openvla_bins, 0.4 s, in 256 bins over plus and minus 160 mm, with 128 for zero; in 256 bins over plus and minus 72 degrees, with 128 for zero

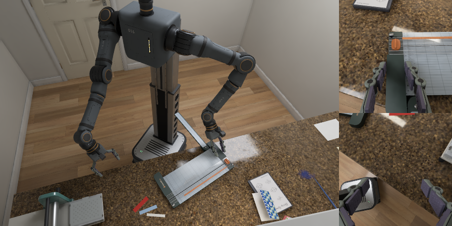R -312 286 1104, 42 75 50, -67 64 -39, 106. L 287 219 1202, 35 91 23, -84 41 -35, 42. Camera 1101, 1 -63 -78

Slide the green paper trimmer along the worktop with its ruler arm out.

127 128 128 128 128 128 255 119 133 124 127 120 117 76
